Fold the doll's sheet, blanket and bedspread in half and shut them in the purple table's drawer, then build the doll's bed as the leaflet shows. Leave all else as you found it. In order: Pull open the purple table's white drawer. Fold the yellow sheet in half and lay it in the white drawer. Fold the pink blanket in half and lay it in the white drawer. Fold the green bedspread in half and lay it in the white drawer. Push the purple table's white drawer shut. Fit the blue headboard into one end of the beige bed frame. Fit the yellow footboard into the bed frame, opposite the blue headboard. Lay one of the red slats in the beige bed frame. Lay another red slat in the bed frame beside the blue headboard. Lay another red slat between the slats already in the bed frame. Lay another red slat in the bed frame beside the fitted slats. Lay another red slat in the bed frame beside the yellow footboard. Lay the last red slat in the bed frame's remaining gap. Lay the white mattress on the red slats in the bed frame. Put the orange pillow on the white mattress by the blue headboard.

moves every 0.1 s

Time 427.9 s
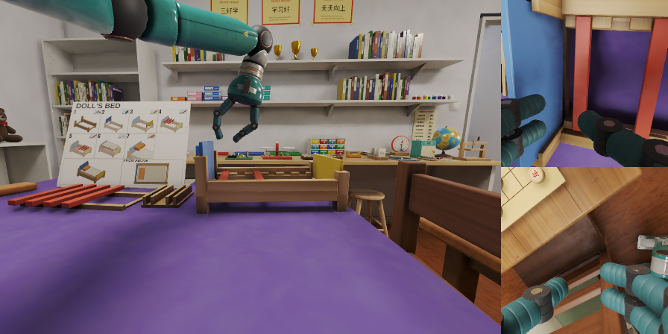C508 R604492246505600507445509417025t500478645i512521646m488521647e626441173 L494498386476597497597524504025t500504643i512461647m488461647e451448340 E534509

hold
hold
L497498500500501499500t500516502i500504500m500504499
L493495499500501498500t500517502i500512500m500512499
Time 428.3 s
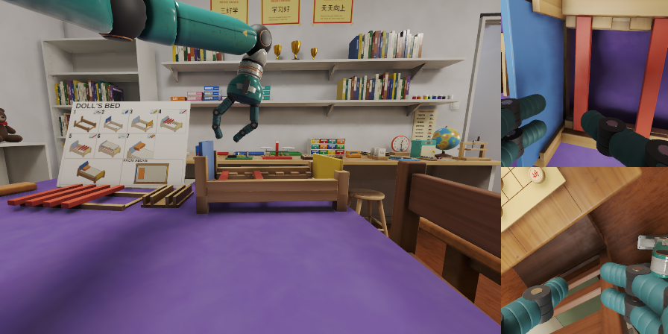C508 R604492246505600507445509417025t500478645i512521646m488521647e626441173 L494497386477597497597523503030t500510644i512463647m488463647e451448340 E534509

L486489498500502497500t500515502i500512500
L481485498501503496500i500512500m500512500
L474482498501503494500i500511500m500511500
L469482497501503494500t500496499i500502499m500501500
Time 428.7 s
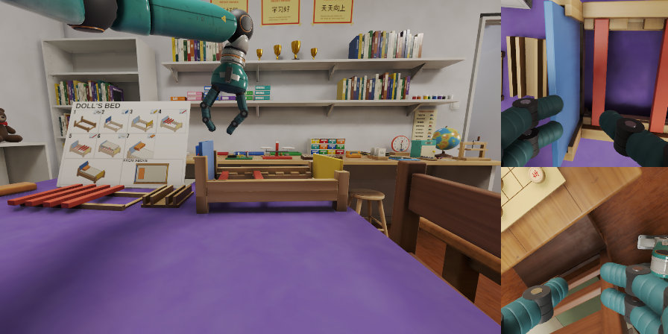C508 R604492246505600507445509417025t500478645i512521646m488521647e626441173 L485491385484599499599516500026t500520645i512477647m488477646e440446338 E534509

L465486497500503494500t500500501i500502500m500502500
L464492497500503495500t500497499i500503499m500502499
L463498497500503496500t500492497i500509498m500509498
L462502498499503496500t500500499i500501500m500501500
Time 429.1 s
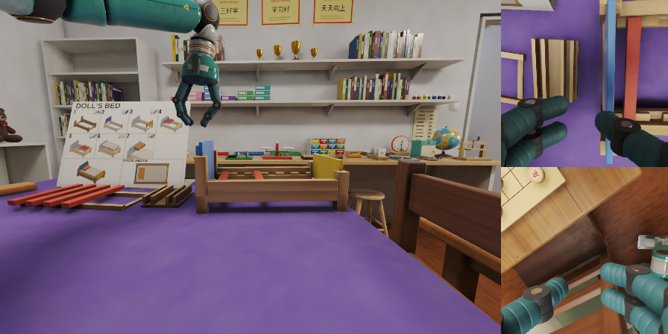C508 R604492246505600507445509417025t500478645i512521646m488521647e626441173 L469488384491600501599509495017t500515644i512481645m488481645e424445333 E534509

L461504498499503496500t500496498i500503499m500504499
L459505498500503496500t500506502i500499501m500499501
L459506498500503497500i500500501m500500501
L459507499499502497500
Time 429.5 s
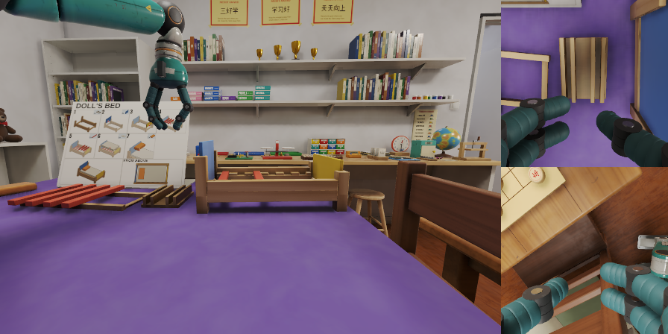C508 R604492246505600507445509417025t500478645i512521646m488521647e626441173 L452490383496600500599504491021t500519645i512481646m488480646e411446325 E534509

L459509499499502497500
L459510499500502498500
L462510498500501498500
L463511498500501498500
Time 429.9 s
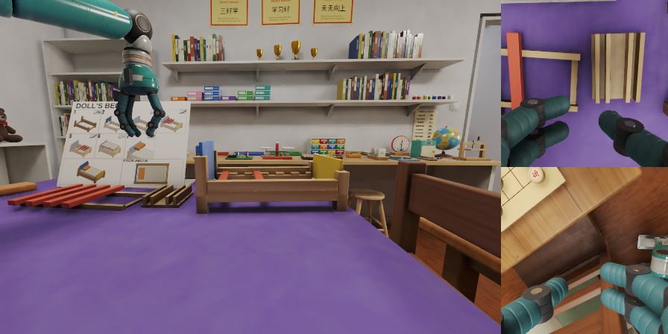C508 R604492246505600507445509417025t500478645i512521646m488521647e626441173 L435495383500600500599500489022t500520645i512481646m488480647e402446318 E534509

L465512499
L467513500
L468517499
L468521499
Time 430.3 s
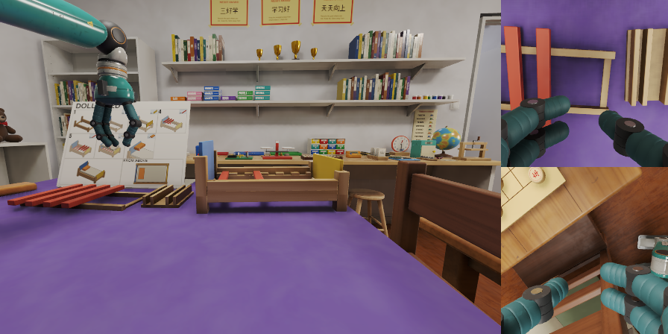C508 R604492246505600507445509417025t500478645i512521646m488521647e626441173 L421501382500600500599500488022t500520645i512481646m488480647e396446312 E534509

L469527499
L470530499
L475533499
L480534500
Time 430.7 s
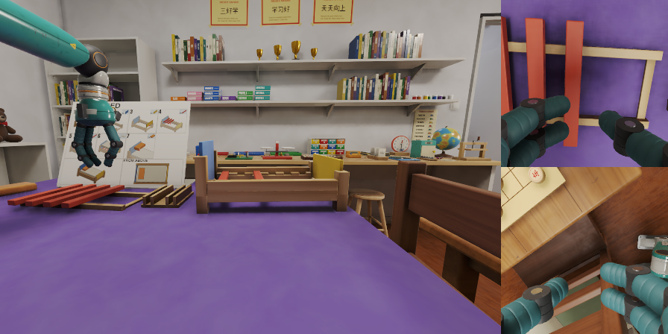C508 R604492246505600507445509417025t500478645i512521646m488521647e626441173 L409515382500600500599500488022t500520645i512481646m488480647e394446309 E534509

L487535500
L493535500
L497532500
L499526500
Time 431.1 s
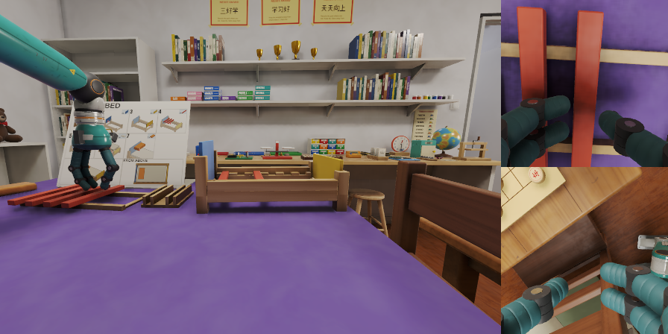C508 R604492246505600507445509417025t500478645i512521646m488521647e626441173 L406529382500600500599500488022t500520645i512481646m488480647e395447311 E534509

L500518500
L500510500
L500504500
hold
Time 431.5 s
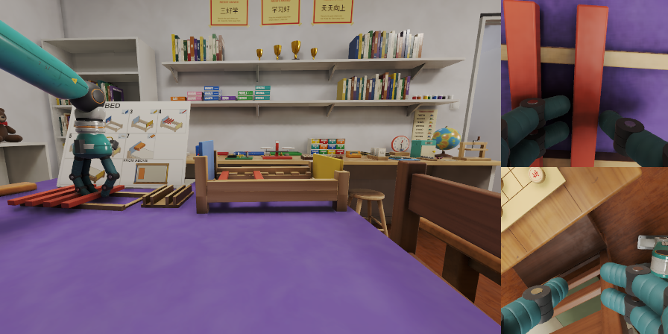C508 R604492246505600507445509417025t500478645i512521646m488521647e626441173 L406533382500600500599500488022t500520645i512481646m488480647e396448312 E534509

hold
Lt500496500i500504500m500504500
Li500505500m500505500
Lt500495500m500505500
Lt500499500i500501500m500501500
Lt500493497i500505498m500505498
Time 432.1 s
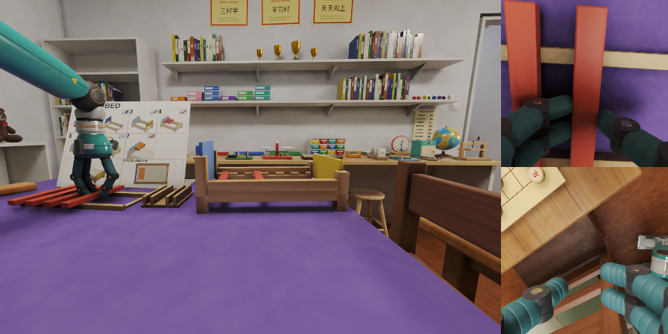C508 R604492246505600507445509417025t500478645i512521646m488521647e626441173 L406533382500600500599500488017t500518646i512483647m488483647e396448312 E534509

Lt500486494i500511496m500510496
Lt500481491i500515494m500515494
hold
Li500515494
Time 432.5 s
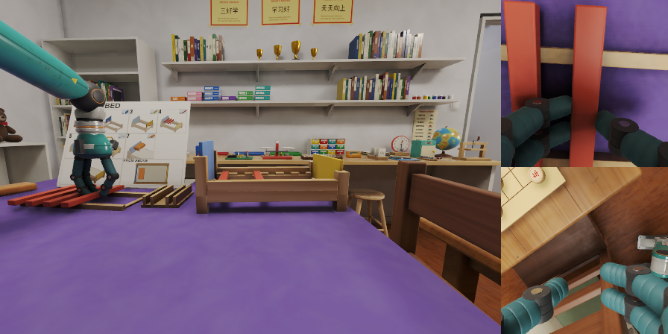C508 R604492246505600507445509417025t500478645i512521646m488521647e626441173 L406533382500600500599500488014t500516645i512484646m488484646e396448312 E534509

hold
Lm500515494
hold
L500497500
L500493500
L501486500
